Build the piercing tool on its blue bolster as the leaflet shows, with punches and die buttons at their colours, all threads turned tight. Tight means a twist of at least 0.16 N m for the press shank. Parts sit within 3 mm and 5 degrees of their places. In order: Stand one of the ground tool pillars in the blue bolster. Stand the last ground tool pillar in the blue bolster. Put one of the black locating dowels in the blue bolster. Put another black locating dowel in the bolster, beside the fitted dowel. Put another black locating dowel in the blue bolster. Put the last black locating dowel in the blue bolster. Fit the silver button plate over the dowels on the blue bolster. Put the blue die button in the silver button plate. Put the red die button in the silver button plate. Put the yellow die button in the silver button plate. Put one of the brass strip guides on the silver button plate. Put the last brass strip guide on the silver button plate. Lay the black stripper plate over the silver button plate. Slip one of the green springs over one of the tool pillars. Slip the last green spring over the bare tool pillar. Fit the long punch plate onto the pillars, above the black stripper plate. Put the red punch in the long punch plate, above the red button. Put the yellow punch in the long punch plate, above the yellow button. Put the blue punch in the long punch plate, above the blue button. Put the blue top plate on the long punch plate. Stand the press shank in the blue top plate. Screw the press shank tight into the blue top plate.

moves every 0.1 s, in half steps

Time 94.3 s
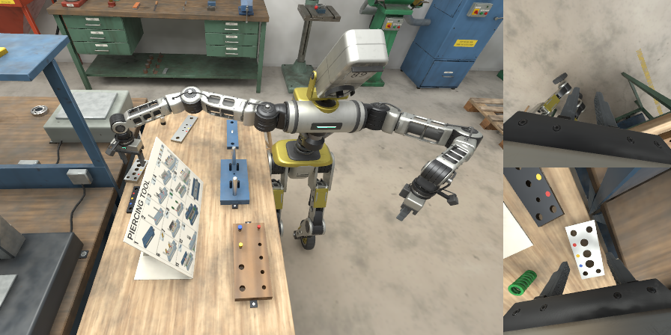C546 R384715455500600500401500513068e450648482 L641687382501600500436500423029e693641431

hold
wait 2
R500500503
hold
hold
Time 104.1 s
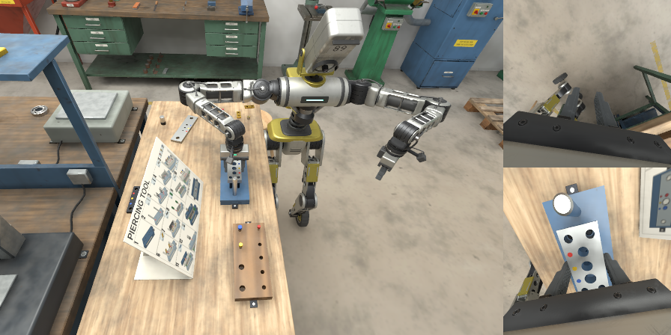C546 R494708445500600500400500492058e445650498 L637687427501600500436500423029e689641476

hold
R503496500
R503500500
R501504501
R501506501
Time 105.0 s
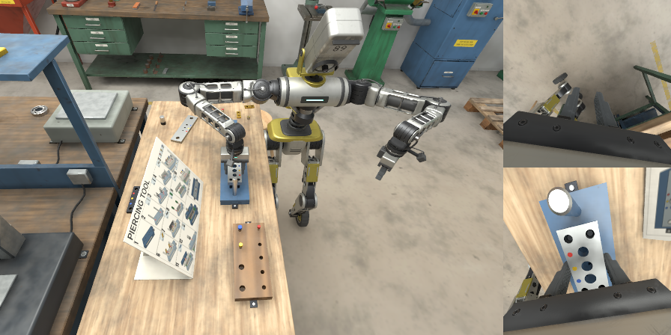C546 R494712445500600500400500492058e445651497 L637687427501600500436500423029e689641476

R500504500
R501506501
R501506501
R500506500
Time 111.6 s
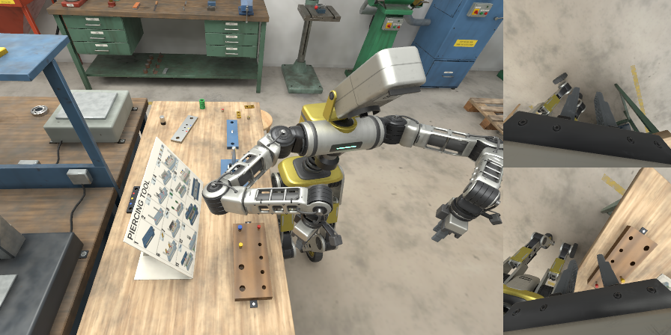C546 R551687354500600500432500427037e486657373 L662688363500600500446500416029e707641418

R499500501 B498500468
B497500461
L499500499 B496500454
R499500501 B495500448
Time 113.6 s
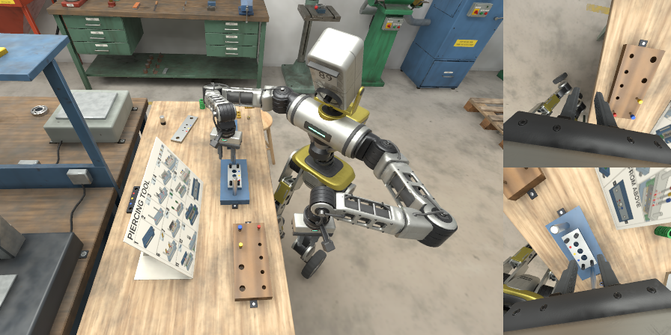C546 R486687445500600499402500520037e469657511 L550687354501600500400501503029e621641343

B494500427
B494501431
B494501435
B494500440
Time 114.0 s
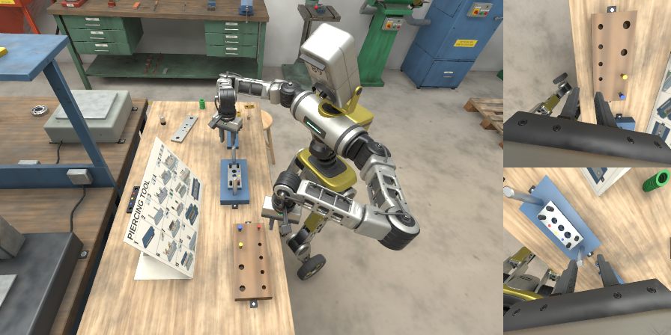C546 R486687468500600499408500540037e483657536 L530687366500600500403501523029e597641341

B495500446
B496500452
L501500499 B496500458
B497500465
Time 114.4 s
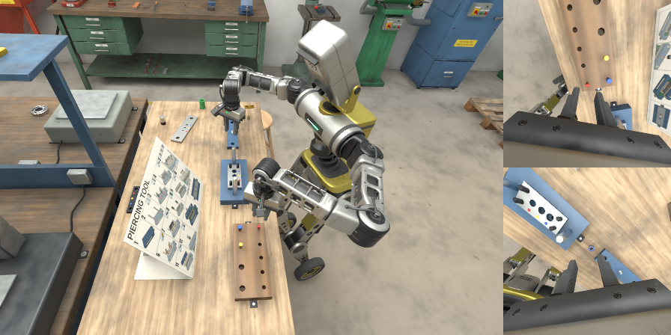C546 R489687484500600499415500553037e496657552 L518687377500600499407501537029e580641342

R500500500 B498500472
B498500479
R500500497 B499500487
L501500499 B499500494
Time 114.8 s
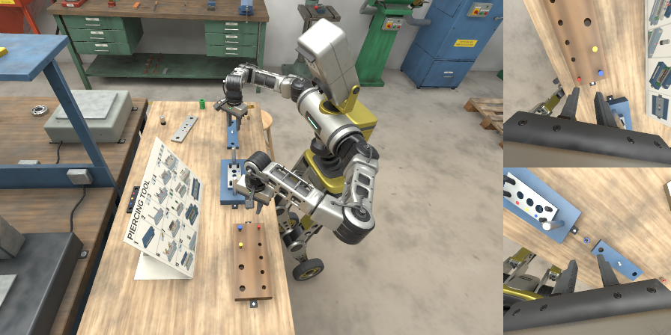C546 R491687492500600499419500559037e502657559 L513687382500600499410500543029e573641344

hold
R499500499
L501500501
hold
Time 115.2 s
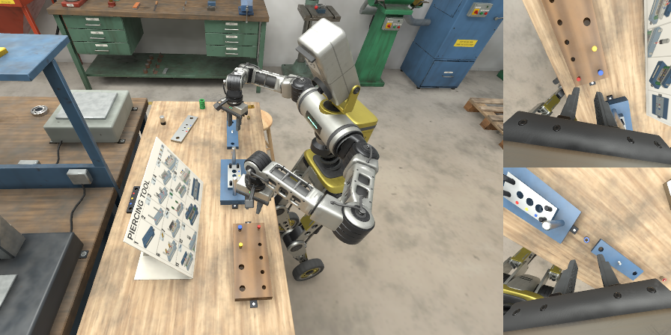C546 R491687492500600499419500559037e502657559 L513687383500600499410500544029e573641344

hold
R500512500
R500526500e504498504
R500544500e509498514
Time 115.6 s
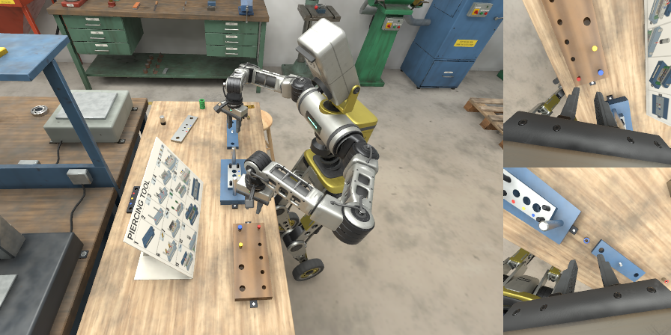C546 R491691492500600500419500559037e503657559 L513687383500600499410500544029e573642344

R499558499
R500578497
R500586497
R500582497
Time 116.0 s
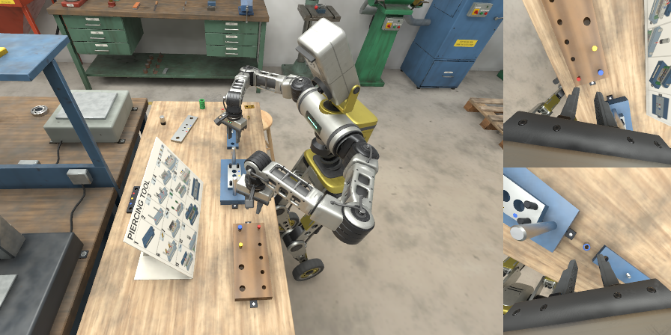C546 R491707491500600500419500559037e504661561 L513687383500600499410500544029e573641344

R500568497500498500500
R500550497
R500534500
R500516500
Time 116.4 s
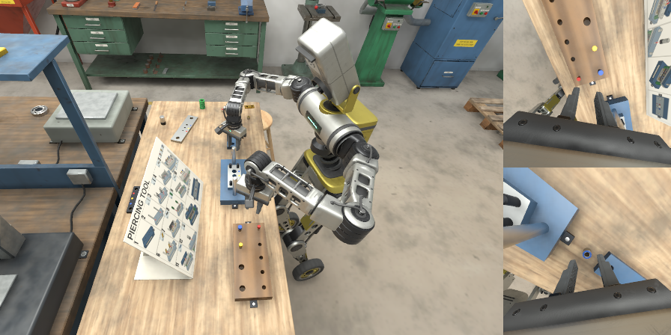C546 R491717491500600500419500558037e505666561 L513687383500600499410500544029e573641344

R500504500
hold
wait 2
R500508500
R500518500
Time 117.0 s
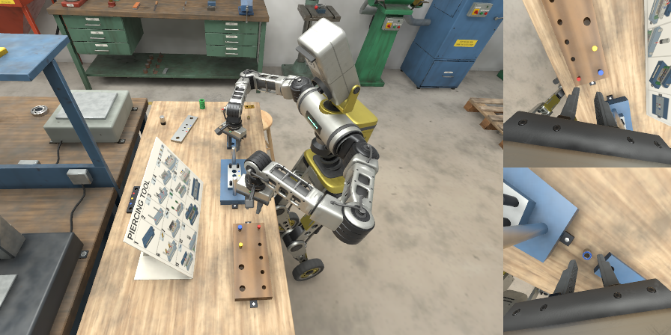C546 R491718491500600500419500558037e506666561 L513687383500600499410500544029e573641344

R500528500
R500534500
R500530500
R500522500
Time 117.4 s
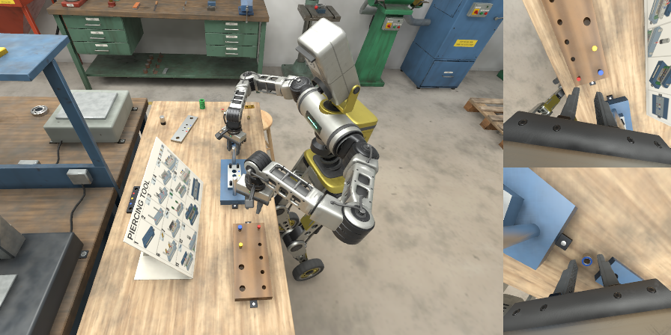C546 R491725491500600500419500558037e506669561 L513687383500600499410500544029e573641344

R500512500
hold
hold
R500500500500500500463
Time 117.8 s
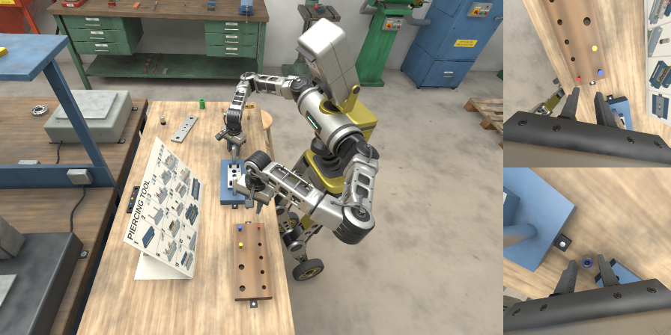C546 R491726491500600500419500558036e506669561 L513687383500600499410500544029e573641344

hold
hold
hold
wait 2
R500486500
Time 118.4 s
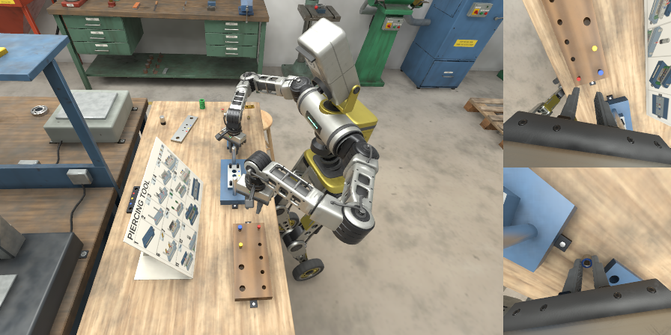C546 R491726491500600500419500558018e506669561 L513687383500600499410500544029e573641344

R500468500
R500444500
R497426497e488468495
R486420482500492500500
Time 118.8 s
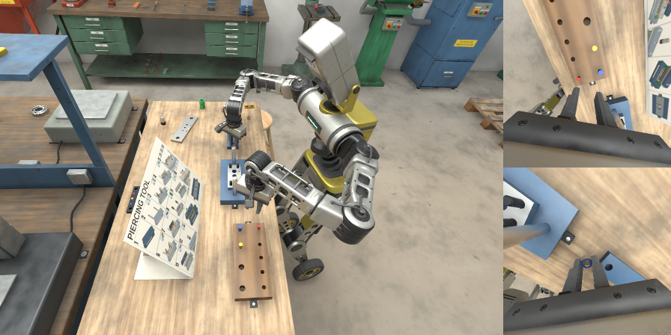C546 R490713490500600500418500558018e505665561 L513687383500600499410500544029e573641344

R473424462500480500500
R455452437501470499500
R443482420500462500500
R441500411501456501500
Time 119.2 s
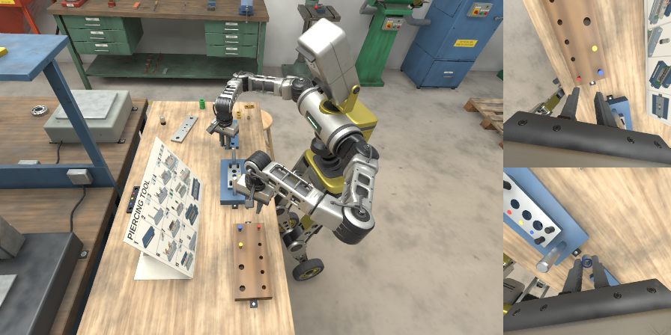C546 R480704476501600500407501537018e497662548 L513687383500600499410500544029e573641344

R451502409500454503500
R488500410499454501500
R529500415499456501500
R562502432499464501500
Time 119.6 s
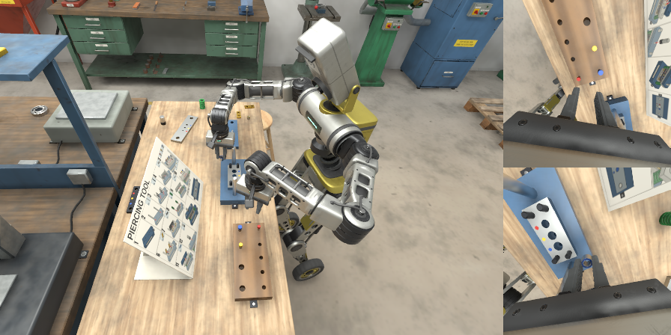C546 R481704458500600500400500505018e491663530 L513687383500600499410500544029e573641344

R579504453499472501500e495502461
R568514470500482500500e498504476
R544522481500490500500
R521530489
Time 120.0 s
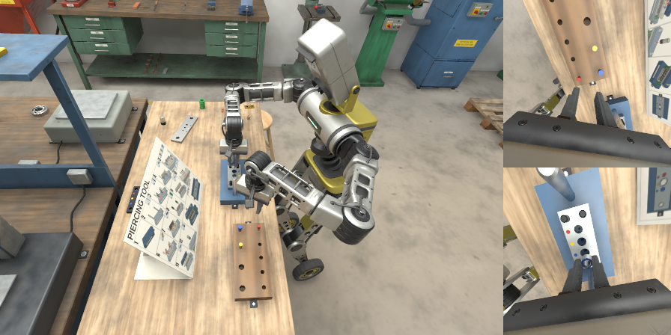C546 R493708452499600500400499493018e490664523 L513688383500600499410500544029e573642344

R506530497499498499500
R501520501
hold
R500500500
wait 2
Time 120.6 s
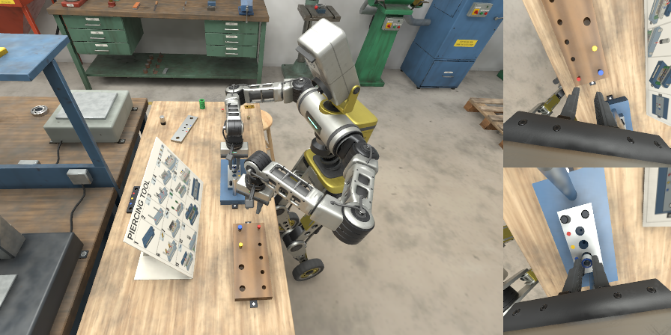C546 R493711452500600500400500493018e491666523 L513687383500600499410500544029e573642344

hold
R500502500
R500508500
R501510499
R501510499
